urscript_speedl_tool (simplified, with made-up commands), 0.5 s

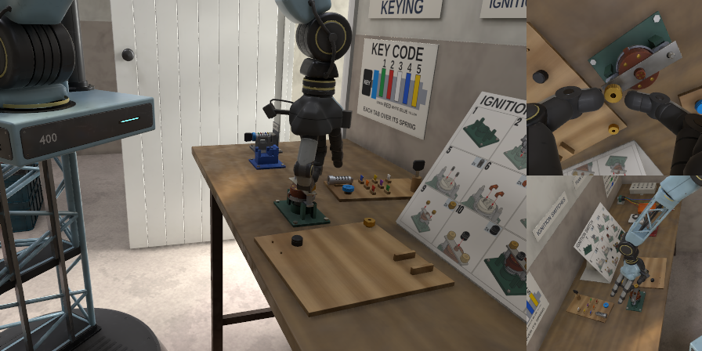R 103 296 805, -1 100 1, 34 0 94, 22, tips 0 -24 158, 30 125 157, 0 22 160, -30 125 157. Camera 376, 1 33 94, 100 -3 0

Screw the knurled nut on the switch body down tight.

speedl(in_tool([0.004, 0.000, 0.000, 0.01, 0.00, -1.91]), a=5)
rq_move(217)
set_thumb([0.000, 0.000, 0.000])
set_index([0.000, 0.000, 0.000])
set_middle([0.000, 0.000, 0.000])
set_ring([0.000, 0.000, 0.000])
